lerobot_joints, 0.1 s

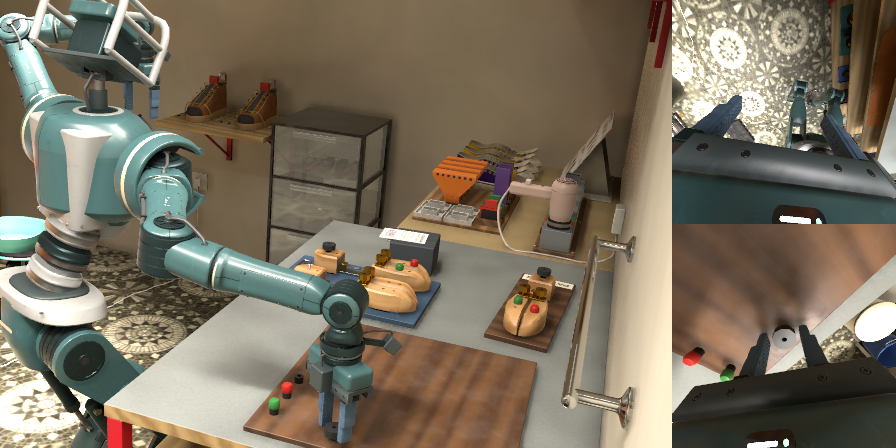R joints 95 127 -100 68 -91 84 -49, 17 -754 32, -1 0 -100, -16 -99 1, 41. L joints 0 126 31 118 -44 95 -139, 301 288 316, 0 0 -100, 0 -100 0, 110. Torso joints 317. Base. Camera -756 -1481 728, 68 66 -32, 72 -69 7
{"right_j1.pos": 94.8, "right_j2.pos": 127.0, "right_j3.pos": -99.7, "right_j4.pos": 68.2, "right_j5.pos": -91.1, "right_j6.pos": 83.6, "right_j7.pos": -48.9, "right_grip.pos": 38, "left_j1.pos": 0.0, "left_j2.pos": 126.2, "left_j3.pos": 31.3, "left_j4.pos": 118.3, "left_j5.pos": -43.8, "left_j6.pos": 95.1, "left_j7.pos": -139.0, "left_grip.pos": 100, "t1.pos": 316.7, "forward.pos": 0.0, "left.pos": 0.0, "turn_left.pos": 0.0}

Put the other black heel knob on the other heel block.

{"right_j1.pos": 94.8, "right_j2.pos": 127.0, "right_j3.pos": -99.7, "right_j4.pos": 68.2, "right_j5.pos": -91.1, "right_j6.pos": 83.6, "right_j7.pos": -48.9, "right_grip.pos": 22, "left_j1.pos": 0.0, "left_j2.pos": 126.2, "left_j3.pos": 31.3, "left_j4.pos": 118.3, "left_j5.pos": -43.8, "left_j6.pos": 95.1, "left_j7.pos": -139.0, "left_grip.pos": 100, "t1.pos": 316.7, "forward.pos": 0.0, "left.pos": 0.0, "turn_left.pos": 0.0}
